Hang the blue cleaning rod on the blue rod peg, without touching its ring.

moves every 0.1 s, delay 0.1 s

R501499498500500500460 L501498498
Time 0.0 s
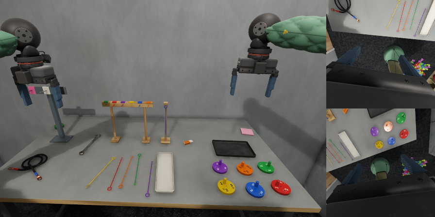C525 R579554395500600500599500483110e660516299 L399559381500600500599500483110e318531288

R496503502502500500460
R487509507505500499460
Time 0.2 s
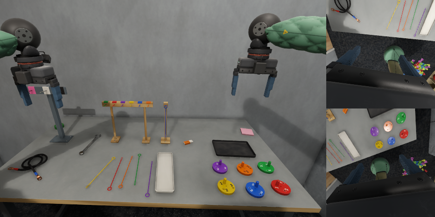C525 R578554395500600500599500483091e660516299 L399559381500600500599500483110e318531288

R477517513509500499460
R469524518512499498464
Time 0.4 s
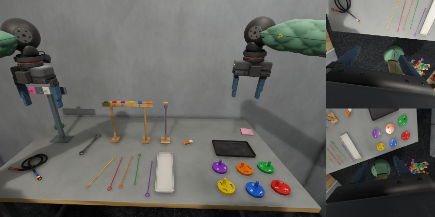C525 R575557398501600505598500483070e659516301 L399558381500600500599500483110e318531288

R464529522514499498500e481506524
R462528523515499498500
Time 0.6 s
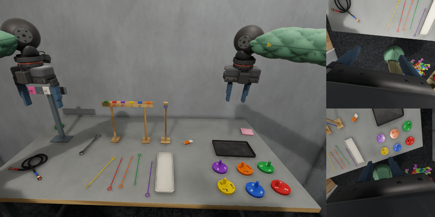C525 R567563402503599514599500484035e656518304 L399559381500600500599500483110e318531288

R461529523516499498500
R462529522516499498500
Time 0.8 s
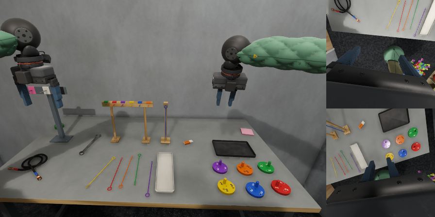C525 R559570408504597525599500484034e653518308 L399559381500600500599500483110e318531288

R463528523516500499500
R461529524516500499500e471510529
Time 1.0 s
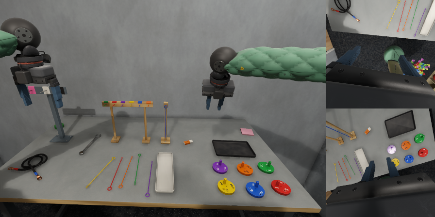C525 R551576413506593536599500484034e649520313 L399559381500600500599500483110e318531288

R461529525516499498500
R461528526516499498500
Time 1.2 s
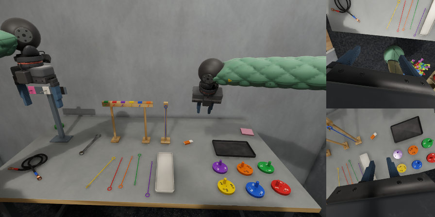C525 R542583418507589546599500484034e643522319 L399558381500600500599500483110e318531288

R462528527516499498500
R463527528517499498500
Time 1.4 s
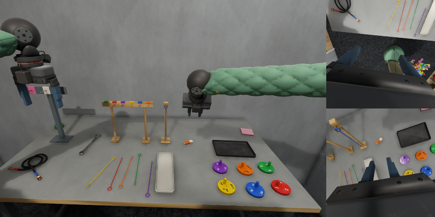C525 R534589424508583556599501485034e637524324 L399559381500600500599500483110e319531288

R464526529517500498500
R464525530517500498500
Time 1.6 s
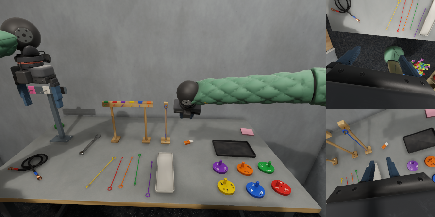C525 R528594429509577563599500486034e630527330 L400559381500600500599500483110e319531288

R465524533517499498500
R467522535517499497500
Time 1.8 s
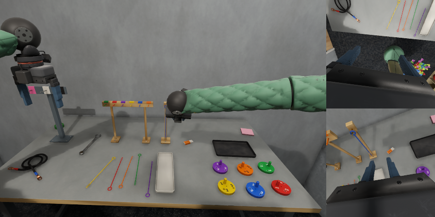C525 R518601438510567574599501486034e622531336 L400558381500600500599500483110e319531288

R472519536516499497500
R476516538516499498500
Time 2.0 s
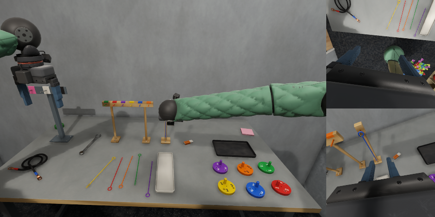C525 R511606446511558581599500487034e614537341 L400559381500600500599500483110e319531288

R483510534513500499500
R490506525509500499500
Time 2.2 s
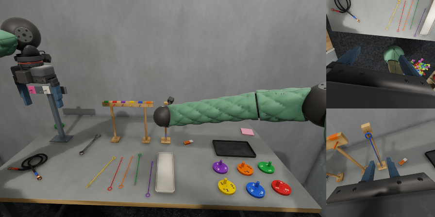C525 R506610454511549587599500487034e606542345 L400559381500600500599500483110e319531287

R497501514506500499500
R501498505
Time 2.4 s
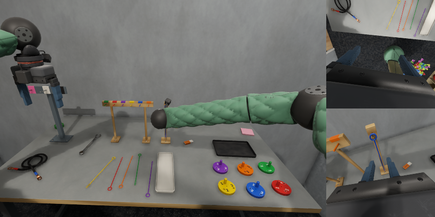C525 R504611459512544589599500487034e602545347 L400559381500600500599500483110e319531287

hold
L501498499
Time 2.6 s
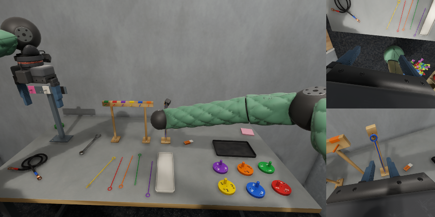C525 R504611460512543590599500487034e601546347 L400558381500600500599500483110e319531287

hold
hold
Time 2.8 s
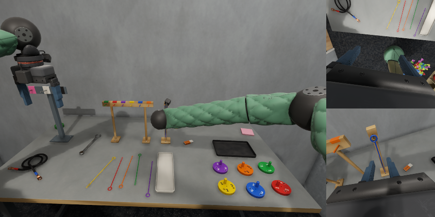C525 R504611460512542590599500487034e600546347 L400558381500600500599500483110e319531288

hold
R502497498
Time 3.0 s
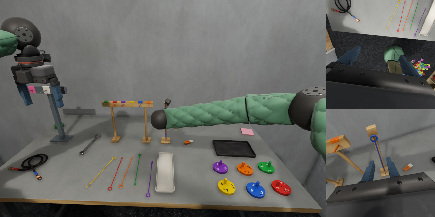C525 R504611460512542590599500487034e600546347 L400558381500600500599500483110e319531288

hold
hold
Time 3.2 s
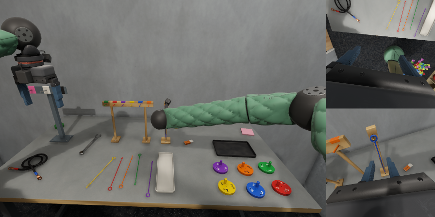C525 R504611460512542590599500487034e601546347 L400558381500600500599500483110e319531287

hold
R501500500500500500486
R501505504500499500500
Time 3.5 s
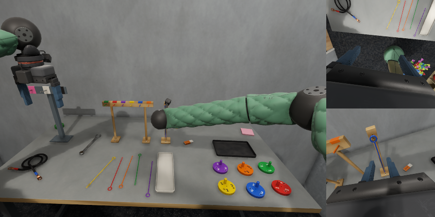C525 R504611460512542590599500487034e601546347 L400558381500600500599500483110e319531288

R501512508
R501517511
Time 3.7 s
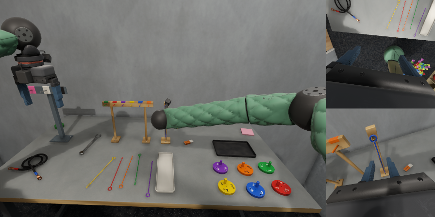C525 R504612461511543590599500488031e600546347 L400558381500600500599500483110e319531288

R501519513
R502515513
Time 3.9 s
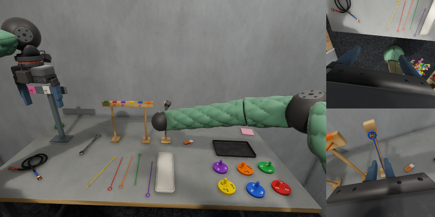C525 R504616463511543590599500488020e599549348 L400558381500600500599500483110e319531288

R503509513
R502503511501499501500
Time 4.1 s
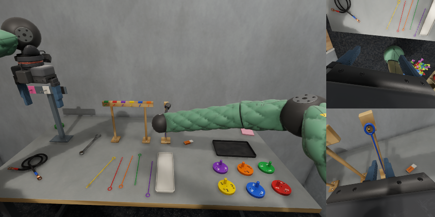C525 R505620466511543590599500488020e597552349 L400559381500600500599500483110e319531287

R502500509501499501480
R502498506500500500500
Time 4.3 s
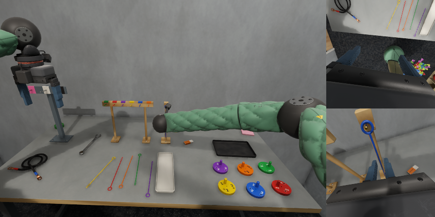C525 R505621469511542590599500488020e596554349 L400558381500600500599500483110e319531287

hold
hold
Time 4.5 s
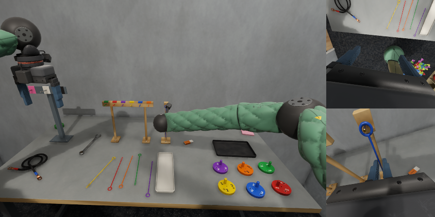C525 R505621471510542590599500488004e595554349 L400558381500600500599500483110e319531287

hold
hold
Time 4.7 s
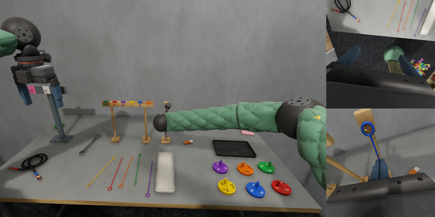C525 R505621471511542590599500488003e595554349 L400558381500600500599500483110e319531287

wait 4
R501497498
hold
hold
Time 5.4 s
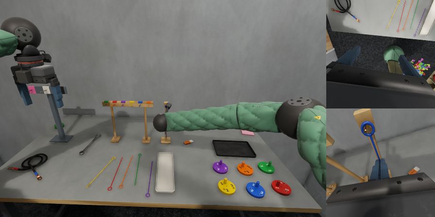C525 R505621471511542590599500488003e595554349 L400558381500600500599500483110e319531287

hold
R500496496
R500494492
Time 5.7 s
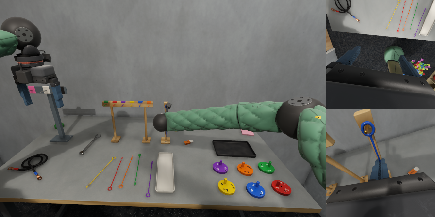C525 R505621471511542590599500488003e595554349 L400558381500600500599500483110e319531287

R500494485
R500496479
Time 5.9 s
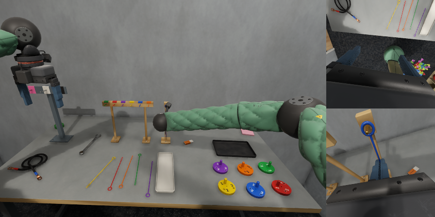C525 R505620470511542590599500488003e596553349 L400558381500600500599500483110e319531287

R498496476
R494496478e496499501
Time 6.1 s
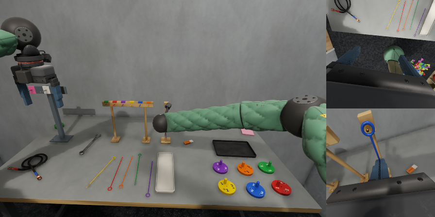C525 R505619465510542590599500488003e598552348 L400558381500600500599500483110e319531287

R483497485e482500505
R471498493e471506508
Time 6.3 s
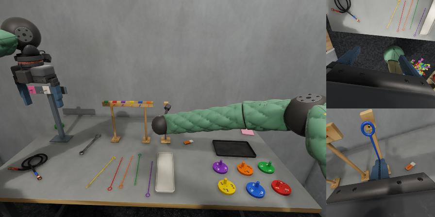C525 R503619461510542590599500488003e599550348 L400558381500600500599500483110e319531288

R460498498e461511510
R452498500e451510511
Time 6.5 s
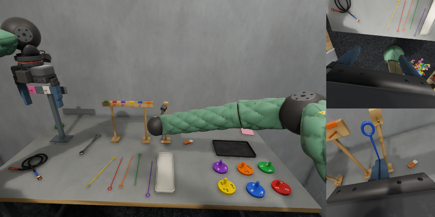C525 R497618460511542590599500488003e594550349 L400558381500600500599500483110e319531288

R451498500e448511510
R454498501501501500500
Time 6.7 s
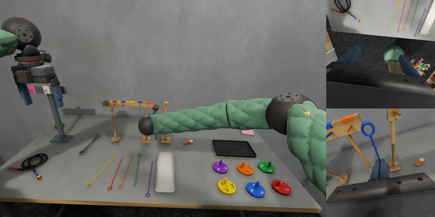C525 R487619460511543590599500488003e585551351 L400558381500600500599500483110e319531288

R461499502
R470498503
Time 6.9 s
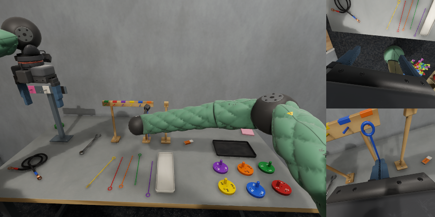C525 R479618460511542590599500488003e576552353 L400558381500600500599500483110e320530288

R483498507
R493498510
